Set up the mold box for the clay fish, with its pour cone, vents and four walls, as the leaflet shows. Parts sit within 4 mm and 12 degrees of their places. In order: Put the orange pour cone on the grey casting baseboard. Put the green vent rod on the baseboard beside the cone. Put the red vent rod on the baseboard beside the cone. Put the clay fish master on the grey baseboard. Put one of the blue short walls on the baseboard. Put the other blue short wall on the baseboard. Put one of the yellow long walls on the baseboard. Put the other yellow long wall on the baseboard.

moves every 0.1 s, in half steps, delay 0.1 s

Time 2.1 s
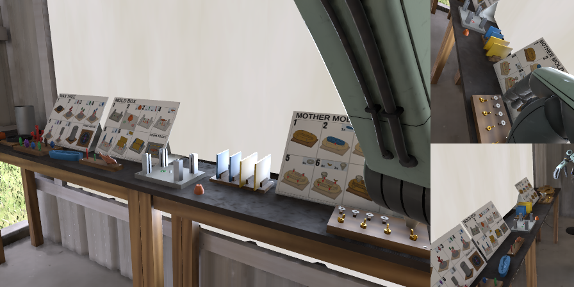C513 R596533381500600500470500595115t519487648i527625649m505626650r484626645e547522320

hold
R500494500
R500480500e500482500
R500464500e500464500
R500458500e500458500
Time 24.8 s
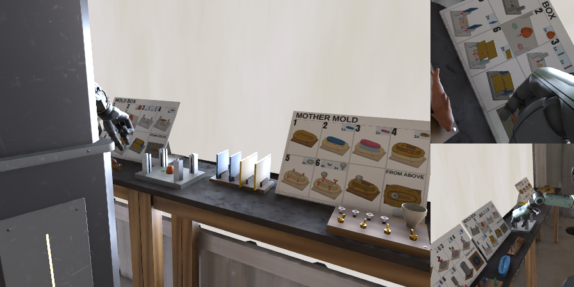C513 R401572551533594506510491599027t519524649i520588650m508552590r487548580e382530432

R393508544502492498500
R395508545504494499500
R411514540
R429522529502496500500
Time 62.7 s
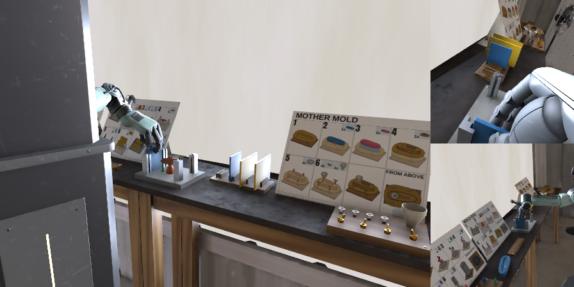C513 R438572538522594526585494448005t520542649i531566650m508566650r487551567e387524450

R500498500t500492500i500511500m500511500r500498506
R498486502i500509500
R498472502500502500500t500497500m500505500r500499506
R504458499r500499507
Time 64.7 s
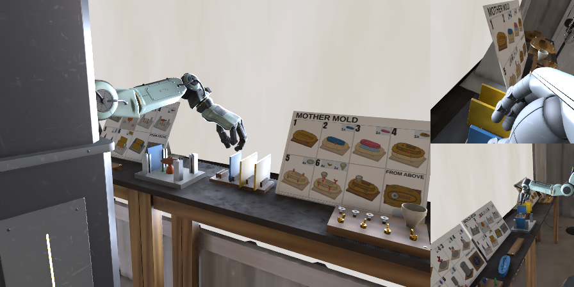C513 R513564516520594527586497448022t520536649i531577650m508577650r487548580e416518448

hold
hold
hold
R500514500
R500528500
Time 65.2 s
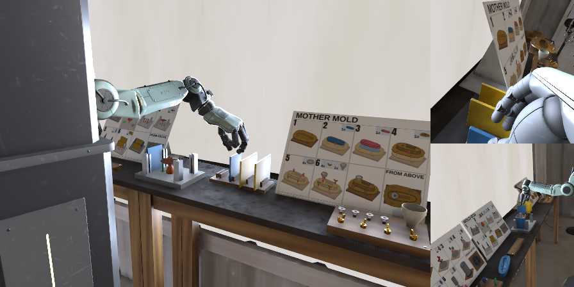C513 R514566516520594527585496448022t520536649i531577650m508577650r487548580e417517448

R500530500
R500524500
R500518498
R500512498
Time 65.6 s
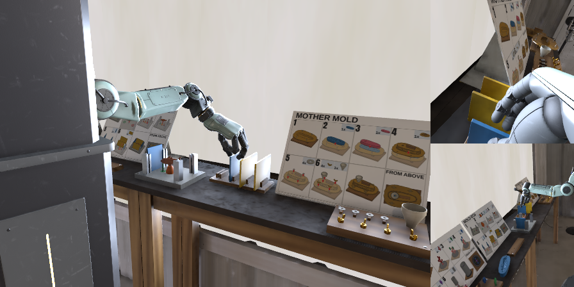C513 R514572516520594527585496448022t520536649i531577650m508577650r487548580e417517449

hold
R498502500
hold
hold
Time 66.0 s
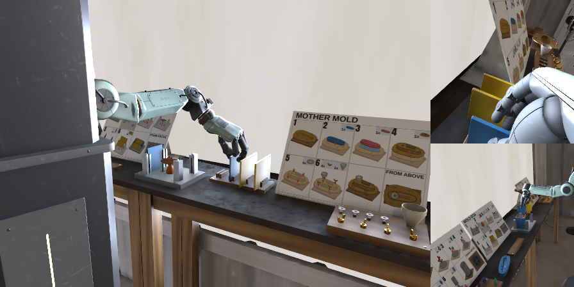C513 R514573516521594527585496448022t520536649i531577650m508577650r487548580e417517448

R500498500t500501500i500497500m500497500
Rt500505500i500494500m500494500
Rm500494500
R500498500t500504500i500494499m500494499
Rt500504500i500494500m500494499
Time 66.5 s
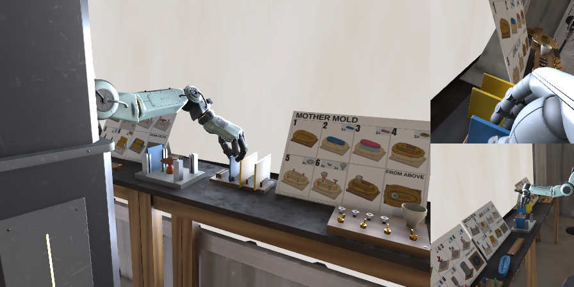C513 R514573516521594527585496448013t520539649i531572650m508571650r487548580e417517448

Rt499504500i500495500m500494500
Rt499504500i499495500m500495500
Rt500502500i499495500m500498500
Rt501505498i499497499m500498498r500500499
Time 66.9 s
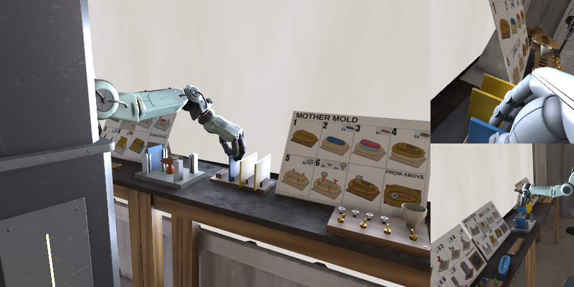C513 R514573516521594527585496448004t519543649i531566650m508565650r487548580e417517448

R500498500t501512496i499496498m499496497r500500496
R500486500t502516495i499494497m499494497
R500468500m499494497r500500496
R494456499i498493497m500493497r500500497
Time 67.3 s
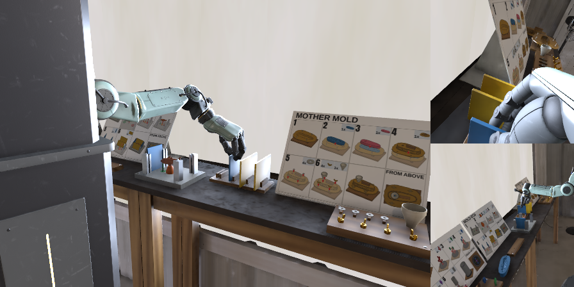C513 R514572516521594527585496448001t520544648i531565650m508565649r487549576e417517448

R486454499t501514495r500500497
R465460499r500500497
R443468501m499493497r500501497
R416468504
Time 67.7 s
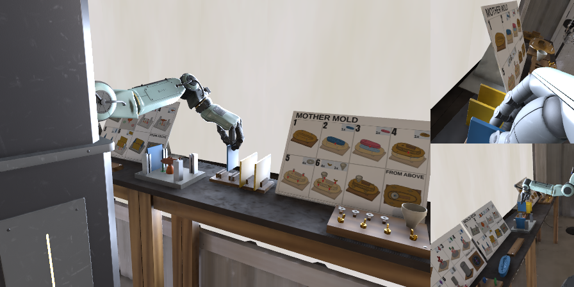C513 R511562516521594528585496448001t520545648i530565650m509565649r487549573e415519447

R397464504r500501497
R389460503
R387462502500500500500
R398466502r500502498
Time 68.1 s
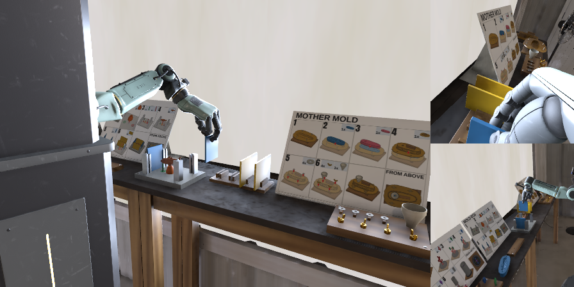C513 R489554517521594528585496448001t520545648i530565650m508565650r487550569e404524443

R414474503
R440494503
R465514501
R485514501
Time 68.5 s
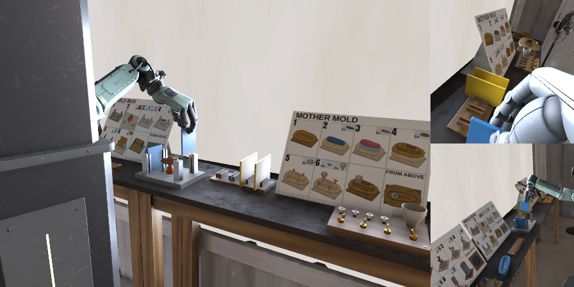C513 R471549517522594528585496448001t520545648i530565650m508565650r487552567e396526440

R496504501
hold
hold
R502510500
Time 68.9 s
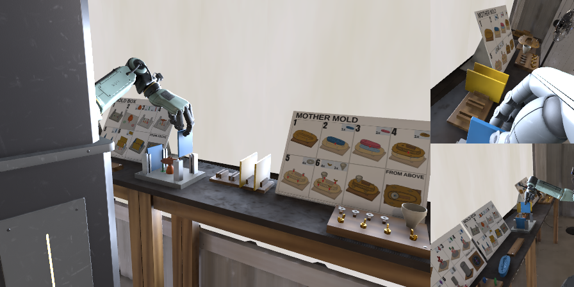C513 R469551517521594528585496448001t520545648i530565650m508565650r487552567e395527439

R502518500498500500500
R500522498
R500524500
R500536500
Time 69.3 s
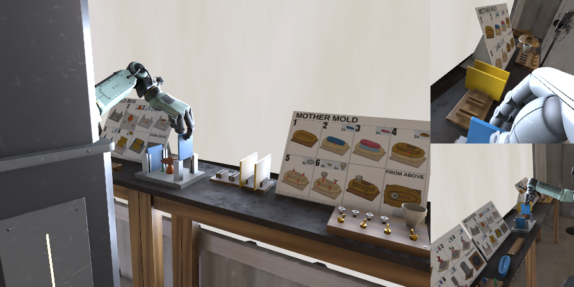C513 R469555517521594527585495448001t520545648i530565650m508565650r487552567e395527439

R500552500
R498560498
R498560498
R498546500
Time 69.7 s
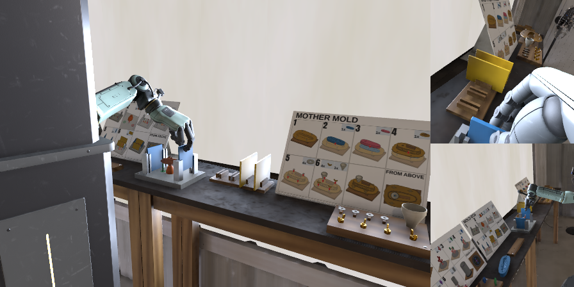C513 R469567517521594526585495448001t520545648i530565650m508565650r487552567e394528437

R500528500
R500512500
hold
hold
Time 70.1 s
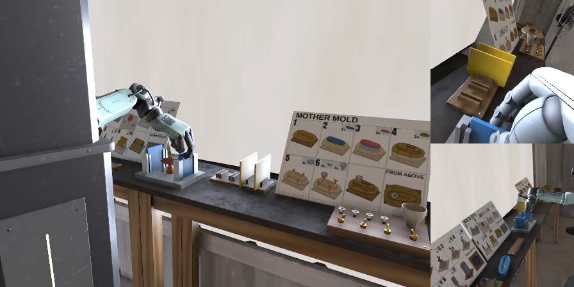C513 R469572517521594527585495448001t520545648i530565650m508565650r487552567e394528436

Rt501510497i499495498m499494497
Rt500503499i500498499m500498499
Rt500499500i500501500m500501500
hold
Rt500499500i500501500m500501500
Ri500501500m500501500
Rt500497500i500503500m500503500
R500498500t500493500i500508500m500509500r500499504
R498486502t500492500i500509500m500509500r500498506
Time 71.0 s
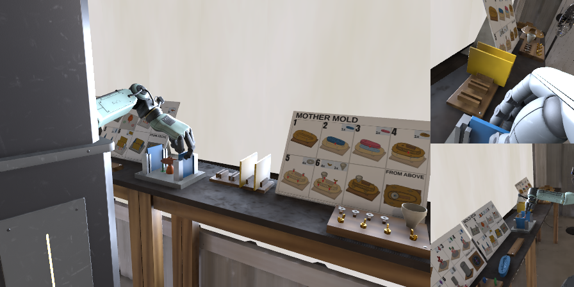C513 R469572517521594527585495448006t520542648i531568650m508567650r487552567e394528436

R498474502t500495500r500499506
R502462500t500499500r500499507
R510456500m500501500r500499506
R533466496r500498505
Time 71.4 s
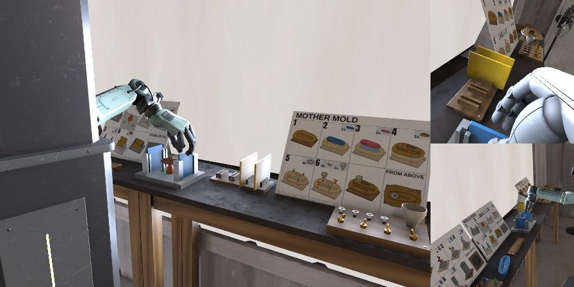C513 R469567517521594527585495448022t519535648i531576650m508576650r487550574e394528436

R558484493
R585496490
R604500488
R613502485
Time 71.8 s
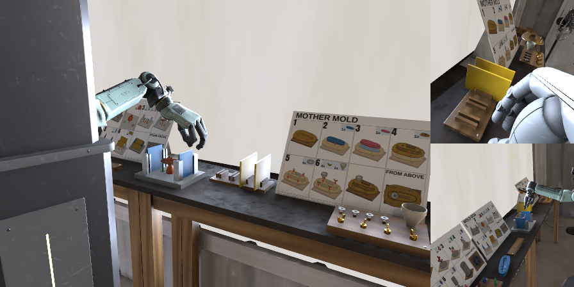C513 R481562516521594527585496448022t519536648i531577650m508577650r487548579e399526439

R615500484
R615498484
R613498485
R600500487502500500500
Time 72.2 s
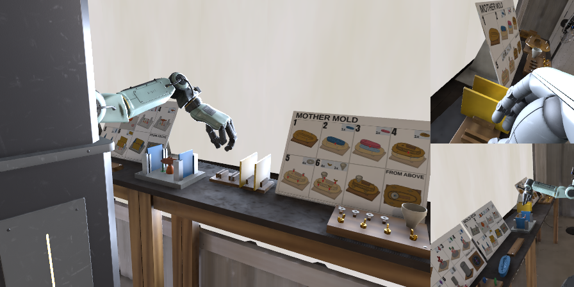C513 R506563513520594527586496448022t519536648i531577650m508577650r487548579e412521444

R582504488
R555514490
R529522496
R510516500
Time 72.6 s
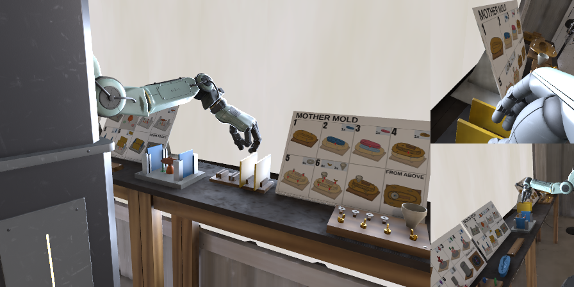C513 R525564510519594527586497448022t519536648i531577650m508577650r487548579e423515448

R500506500
hold
hold
R500520500
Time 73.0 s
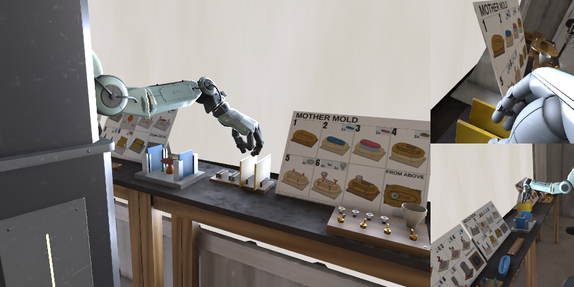C513 R526566510520594527586497448022t519536648i531577650m508577650r487548579e424515448

R502538498
R502536498500502498500
R500522500
R498510500
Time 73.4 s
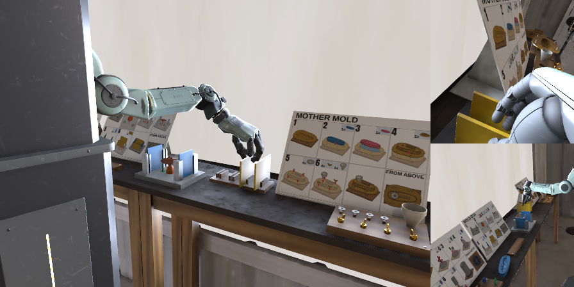C513 R527572510521594527585496448022t519536648i531577650m508577650r487548579e424514448

hold
R500500500
hold
Rt500501500i500498500m500498500
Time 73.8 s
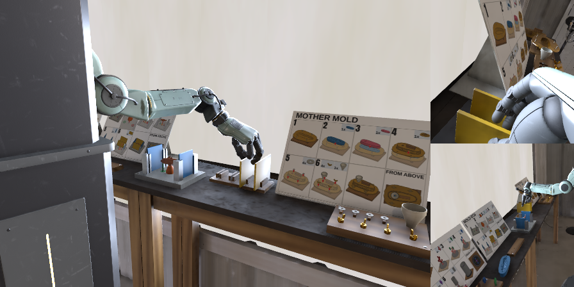C513 R526574510521594527585496448022t519536648i531577650m508577650r487548579e424514448

R500500500500498500500t500504500i500495500m500495500
R500498502
Rt500504500i500495500m500495500
Rt500503500i500495500m500495500
